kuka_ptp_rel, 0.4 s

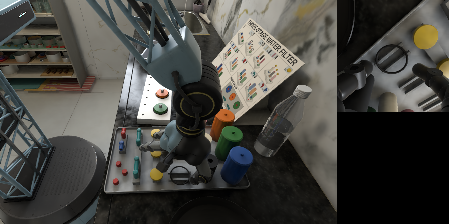R joints 42 59 18 89 -25 38 -146, 696 -363 48, -1 2 -100, -69 72 2, 63, tips 0 -44 176, 30 125 157, 0 42 178, -30 125 157. Torso joints 625. Base. Camera 618 -618 516, 9 72 -69, 99 -10 3

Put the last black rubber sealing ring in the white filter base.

PTP_REL {A1 -0.23, A2 1.40, A3 -0.32, A4 -0.71, A5 -0.36, A6 -0.71, A7 0.16}
GRIP(63.4)
